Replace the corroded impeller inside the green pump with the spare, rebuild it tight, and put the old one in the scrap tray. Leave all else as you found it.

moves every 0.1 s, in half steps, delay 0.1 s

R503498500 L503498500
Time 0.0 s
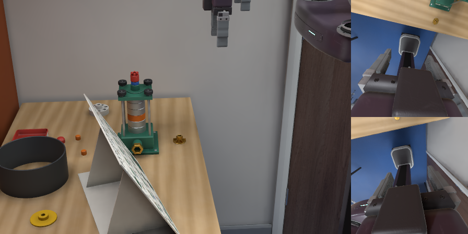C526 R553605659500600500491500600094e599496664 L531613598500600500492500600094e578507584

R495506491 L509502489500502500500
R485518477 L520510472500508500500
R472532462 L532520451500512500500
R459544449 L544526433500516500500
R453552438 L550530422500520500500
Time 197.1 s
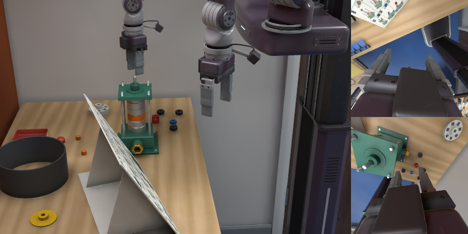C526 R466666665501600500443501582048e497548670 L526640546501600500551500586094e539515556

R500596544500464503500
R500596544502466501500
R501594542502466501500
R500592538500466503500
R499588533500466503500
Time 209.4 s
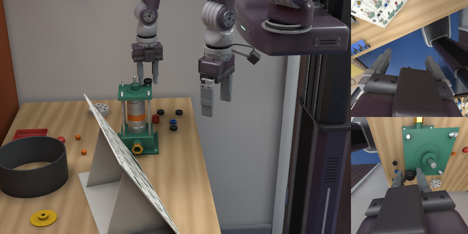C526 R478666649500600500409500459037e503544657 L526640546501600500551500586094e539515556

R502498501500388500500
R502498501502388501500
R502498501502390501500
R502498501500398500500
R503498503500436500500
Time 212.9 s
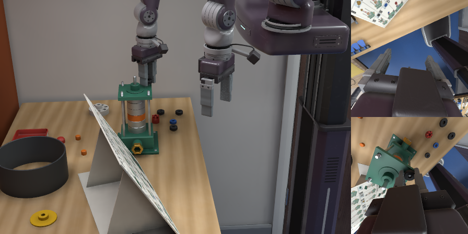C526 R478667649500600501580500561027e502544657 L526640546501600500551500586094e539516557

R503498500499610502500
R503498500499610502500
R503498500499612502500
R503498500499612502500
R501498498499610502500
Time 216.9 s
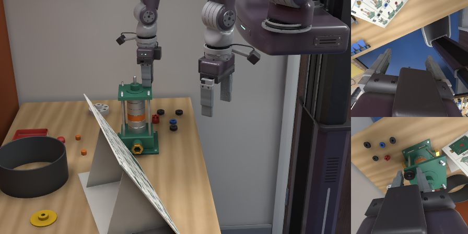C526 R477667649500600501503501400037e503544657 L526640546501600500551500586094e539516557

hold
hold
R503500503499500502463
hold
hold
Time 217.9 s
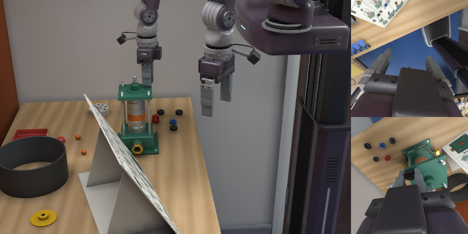C526 R478667649500600500466500406027e503544657 L526640546501600500551500586094e539516557

R502500501500612500500
R502500501500612500500
R502500501500610500500
R502500501500612500500
R502500501500610500500
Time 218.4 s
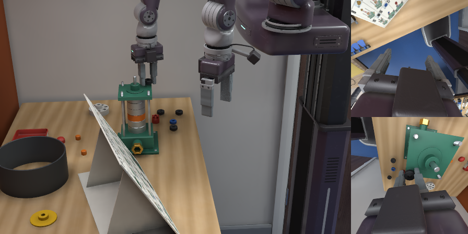C526 R478667649500600501402500481027e503544657 L526640546501600500551500586094e539516557

R502500501499610502500
R502500501499610502500
R502500501499612502500
R502500501500610500500
R502500501500612500500
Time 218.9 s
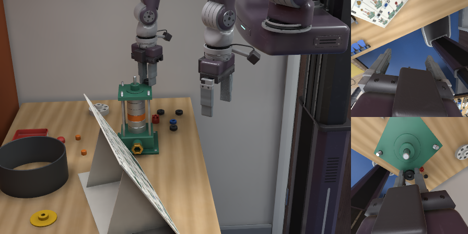C526 R478667649500600500433500575027e503544657 L526640546501600500551500586094e539516557

R503500500500612500500
R503500500499612502500
R503500500499610502500
R503500500498610499500
R503500500498610499500
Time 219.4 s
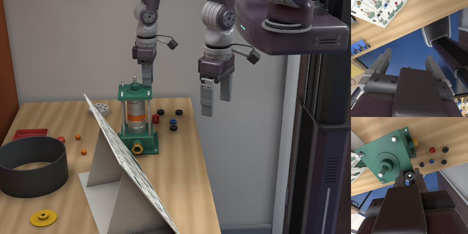C526 R478667649500600500529499596027e503545657 L526640546501600500551500586094e539516557

R503500500497612500500
R503500500499612502500
R503500500499612502500
R503500500499612502500
R503500500499610502500
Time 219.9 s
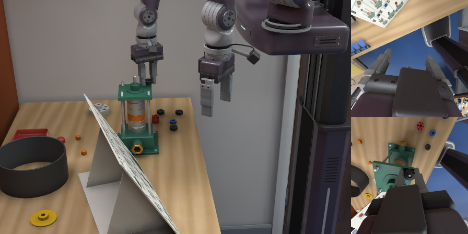C526 R478667649500600500597500524027e503545657 L526640546501600500551500586094e539516557

R503500500499610502500
R503500500499612502500
R503500500499614502500
R503500500499614502500
R503500500500588500510
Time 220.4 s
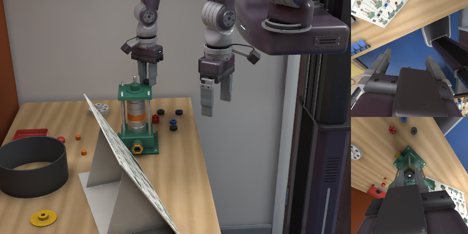C526 R478667649500600500570500429027e503545657 L526640546501600500551500586094e539516557

R502498501500542500509
hold
R502498501
R502500501500476500500
R502500501500434500500
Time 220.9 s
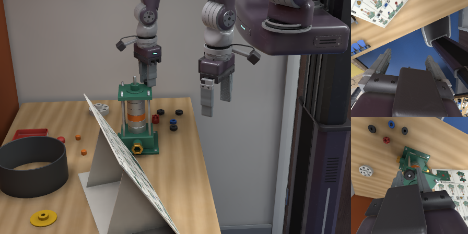C526 R478667649500600500561500421037e503545657 L526640546501600500551500586094e539516557

R502498501499404502500
R502498501499394502500
R502498501500394500500
R502498501500394500500
R502498501500392500500
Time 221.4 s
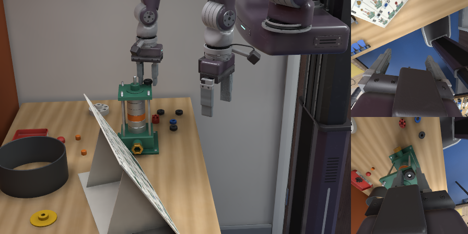C526 R478667649500600500600500503036e503545657 L526640546501600500551500586094e539516557

R502498501500394500500
R502498501500394500500
R503498503500392500500
R503500503500392500500
R502500501500394500500
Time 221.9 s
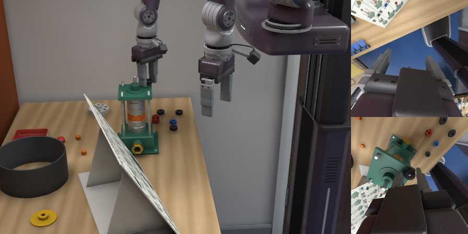C526 R478667649500600500553500585036e503545657 L526640546501600500551500586094e539516557

R500498503500394500500
R500498503500394500500
R502498501500418500500
R503498503500458500500
R503498503
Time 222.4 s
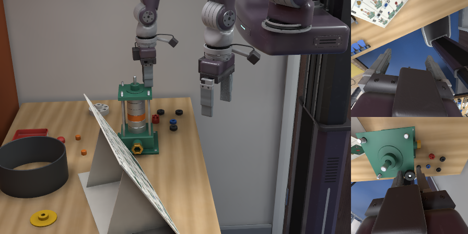C526 R478667649501600500478500598036e503545658 L526640546501600500551500586094e539516557

hold
R502500501499500502464
hold
R502498501500500500500
hold
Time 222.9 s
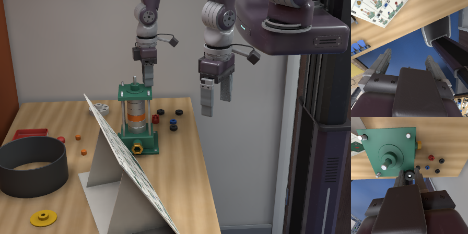C526 R478667649500600500478500598027e503545658 L526640546501600500551500586094e539516557

R503498500500524500500
R502498501500566500500
R502498501500596500500
R502498501500604500500
R503498500500606500500
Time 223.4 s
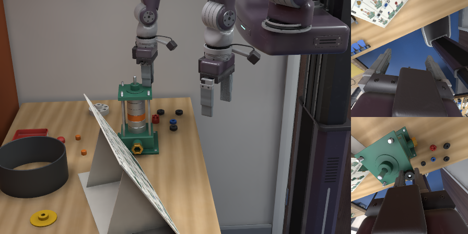C526 R478667649500600500537500593027e503545658 L526640546501600500551500586094e539516557

R503498500500608500500
R503498500500608500500
R503498500498608499500
R503498500498608499500
R503498500498608499500
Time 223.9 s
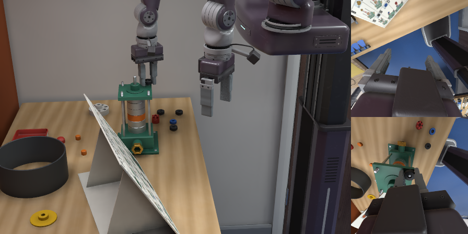C526 R478667649500600500598500520027e503545657 L526640546501600500551500586094e539516557

R503498500500608500500
R503498500500608500500
R503498500500608500500
R502498501498606499500
R502498501497584500500
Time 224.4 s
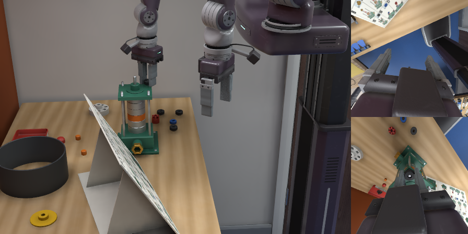C526 R478667649500600500570500429027e503545657 L526640546501600500551500586094e539516557

R503498500499542502500
hold
hold
hold
R502498501500500500511
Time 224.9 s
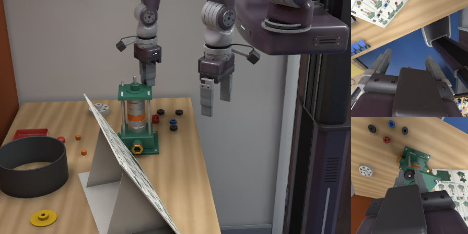C526 R478667649500600500556500417027e503545657 L526640546501600500551500586094e539516557

hold
hold
hold
R502486501500498500500
R502464501500496500500
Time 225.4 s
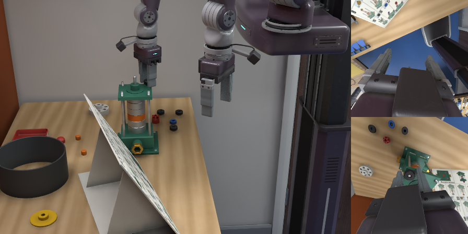C526 R478666649500600501556500417038e503544657 L526640546501600500551500586094e539516557

R505454507500490500500
R506462515500482500500
R509482530500474500509
R509504549500470500500
R512526564500466500500
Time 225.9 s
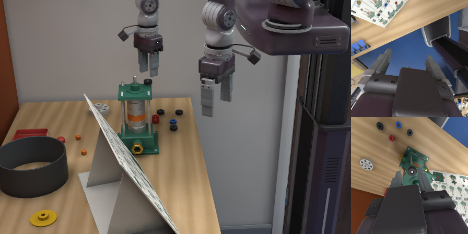C526 R479660655500600500570500429047e505538662 L526640546501600500551500586094e539516557

R516542569500464500500
R516554569500462500500
R514562565500462500500e469548542 Le502500501
R515566561502464501500
R514566558502464501500
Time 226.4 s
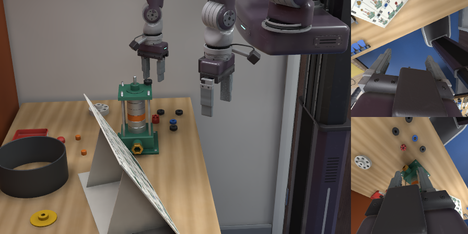C526 R482674672500600500590500457047e498549673 L526640546500600500551500586094e539516557

R513566557502464501500
R513568560502462501500
R512566561500462500500
R512566561500462500500
R511566556499464502500
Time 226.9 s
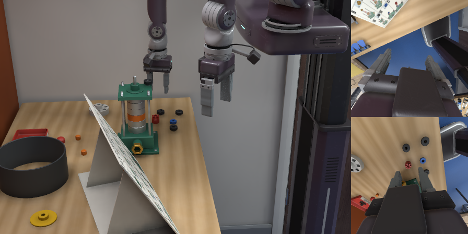C526 R486692687501600500600499490047e494565686 L526640546500600500551500586094e539516557

R509568546500464503500
R503560531502470501500
R500544516502480501500
R498526506502488501500
R499512502
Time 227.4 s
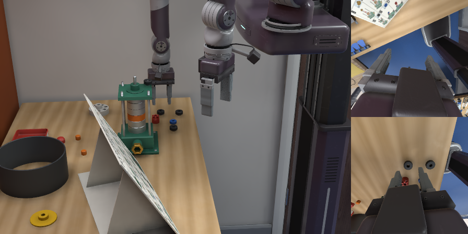C526 R487706694500600500599500514047e496579692 L526640546501600500551500586094e539516557

R500502500500498500500
hold
hold
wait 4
R501500498
hold
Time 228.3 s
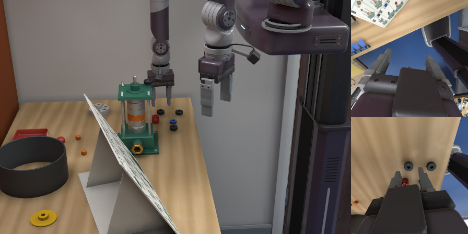C526 R487707694500600500599500515047e495580692 L526640546501600500551500586094e539516557

hold
hold
R499512507500500500494
R498524512
R499532507
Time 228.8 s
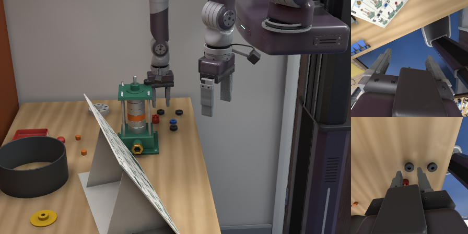C526 R487710695501600500599499515041e495583693 L526640546501600500551500586094e539516557

R499534504
R502528501
R502518501
R500508500
hold
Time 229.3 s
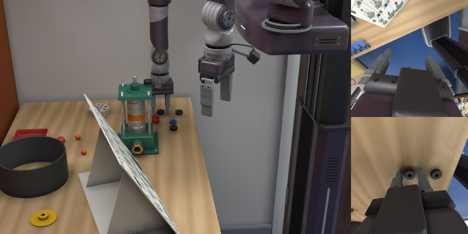C526 R487716695501600500599499515041e495589693 L526640546501600500551500586094e539516557

hold
hold
hold
R502500501500500500460
hold
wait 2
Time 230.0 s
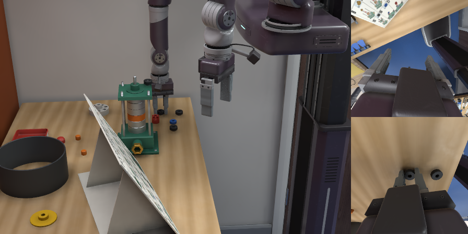C526 R486716695501600500599499515028e495589694 L526640546501600500551500586094e539516557

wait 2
R503476500
R501450498499498502500
R499428492500486500500
R497418482501474498500
R489412466501466498500
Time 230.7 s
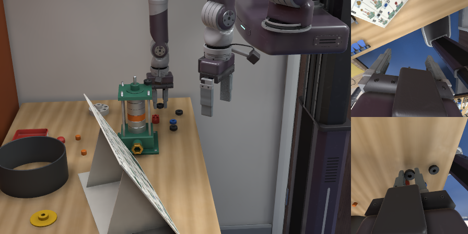C526 R485705694500600500598500521028e494576692 L526640546501600500551500586094e539516557

R485414452500464500500
R482418446500464500500
R483424448498466499500
R487438459500474497500
R494454469500480497500
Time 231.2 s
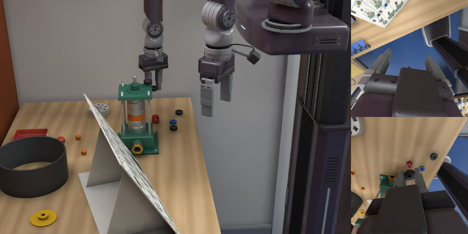C526 R480684682499600501587500550028e491556681 L526640546501600500551500586094e539516557

R499466476498484499500
R498468477497486500500
R495468478498486499500
R492462475498484499500e505486491 Le492498494
R485442462498474499500
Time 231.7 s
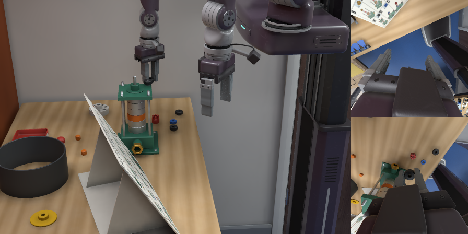C526 R478675676500600500579500562028e492547676 L526640546501600500551500586094e539515556

R479424447500466500500
R477422437500464500500
R473430432500464500500
R469444428498462499500
R465458422498462499500
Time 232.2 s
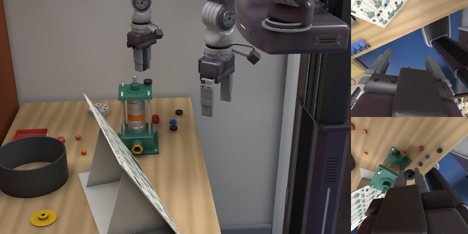C526 R471657661500600500556500583028e498534665 L526640546501600500551500586094e539515556

R463474416500462500500
R461484409500462500500
R459492405497462500500
R459500407497462500500
R468514425499466502500
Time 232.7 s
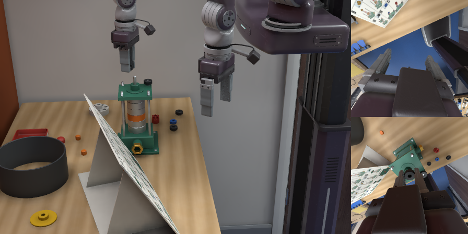C526 R460652637501600500524500597028e499540651 L526640546501600500551500586094e539515556

R476526447499470502500
R487532471499476502500
R495530491499484502500
R500520500499492502500
hold
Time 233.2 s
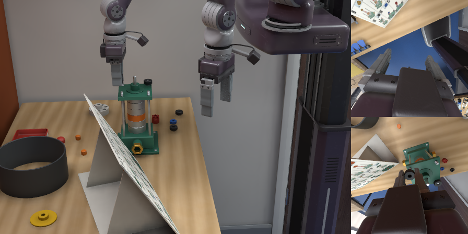C526 R455659627501600500502500600028e497550646 L526640546501600500551500586094e539515556

hold
hold
hold
hold
R501500506
hold
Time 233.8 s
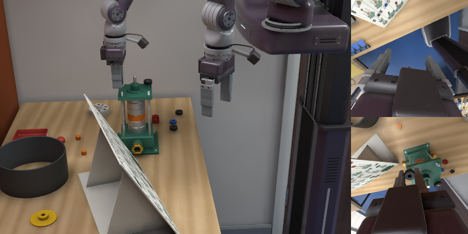C526 R455659627500600500502500600028e497550647 L526640546501600500551500586094e539515556

R502498504
hold
hold
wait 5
R512504502
R520512501
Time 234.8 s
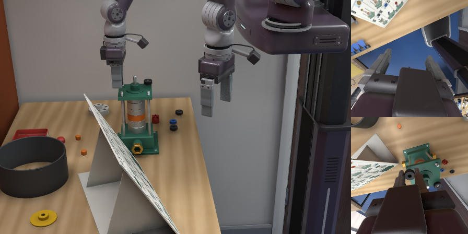C526 R455660627500600500502500600028e497550646 L526640546501600500551500586094e539515556

R517514501
R509512502
R503512503
R500512503
R500514503
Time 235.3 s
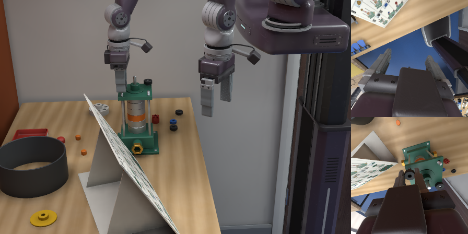C526 R458664627500600500502500600028e497552646 L526640546501600500551500586094e539515556

R500514503
R502508501
hold
hold
R500498503499544502500
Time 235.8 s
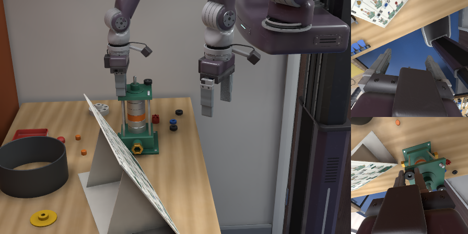C526 R458666627501600500502500600028e497554646 L526640546501600500551500586094e539515556

R500498503499588502500
R500498503499608502500
R500498503499610502500
R500498503499608502500
R500498503500610500500
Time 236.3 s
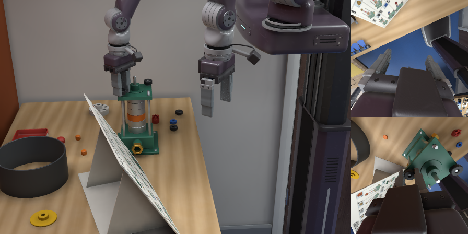C526 R458666627500600500574500567028e497554646 L526640546501600500551500586094e539515556

R500498503500610500500
R500498503499610502500
R500498503499608502500
R500498503500608500500
R500498503500608500500
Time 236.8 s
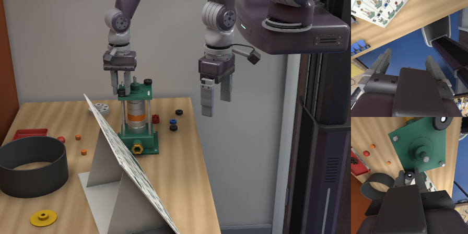C526 R458666627500600500596500473028e497554646 L526640546501600500551500586094e539515556

R500498503500594500510
R500498503500520500509
R500500503500436500500
R502500501499396502500
R504498501499390502500
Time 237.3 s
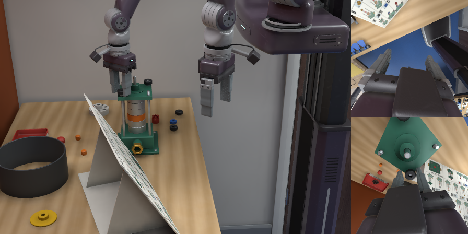C526 R457666627500600500591500458037e497554646 L526640546501600500551500586094e539515556

R503498503500388500500
R503498503500388500500
R503498503500388500500
R502498501500388500500
R502498501500390500500
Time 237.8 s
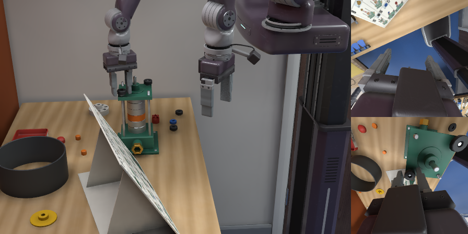C526 R458666627500600500583500556037e497554646 L526640546501600500551500586094e539515556

R503498503500388500500
R500498503499390502500
R500498503499388502500
R503498503500388500500
R503500503502388501500
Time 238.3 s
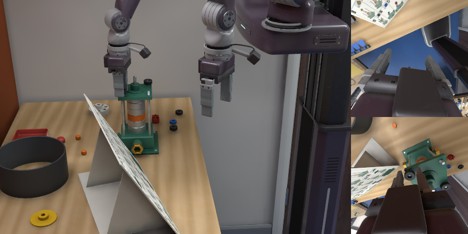C526 R457666627500600500494500600037e497554646 L526640546501600500551500586094e539515556

R502500501502390501500
R502498501500390500500
R503498503500390500500
R502498504500390500500
R503498503500390500500
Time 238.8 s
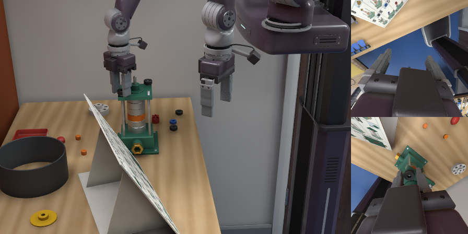C526 R458666627500600500411500546037e497554646 L526640546501600500551500586094e539515556

R502498501499390502500
R502498501499388502500
R502500504502390501500
R502498504502390501500
R502498501499390502500
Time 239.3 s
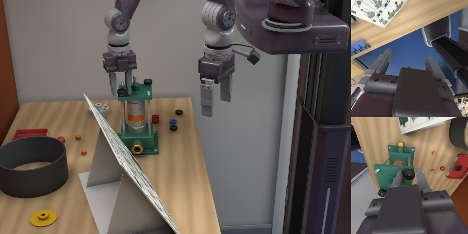C526 R458667627500600501414501449037e497554646 L526640546501600500551500586094e539515556

R502498501499388502500
R502498501500388500500
R502498501500388500500
R502498501499404502463
R500498503499480502500
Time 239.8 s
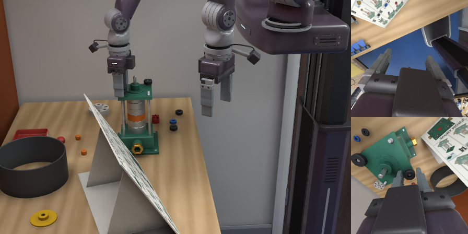C526 R458667627500600500499500400036e497555646 L526640546501600500551500586094e539515556

R502498504500562500500
R502498504500604500500
R502498504500612500500
R503498503500612500500
R502498501500610500500
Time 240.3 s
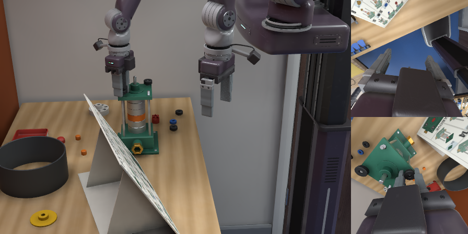C526 R458667627500600500440500420027e497554646 L526640546501600500551500586094e539515556

R502498501498612499500
R502498501498612499500
R502498501498612499500
R502498501500612500500
R500498500498610499500
